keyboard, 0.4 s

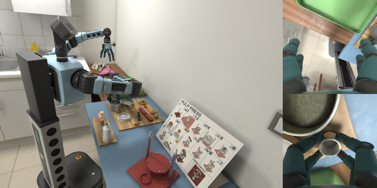R -167 672 1160, 0 100 0, -100 0 2, 21, tips 19 -18 130, 19 19 131, -19 18 131, -19 -19 131. L -274 376 1426, 0 100 0, 75 0 -66, 112, tips 19 66 131, 19 -66 131, -19 -66 131, -19 66 131. Base. Camera 1508, 4 45 89, 100 -10 0

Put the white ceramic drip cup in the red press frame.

R> d4 r42 s3 x15
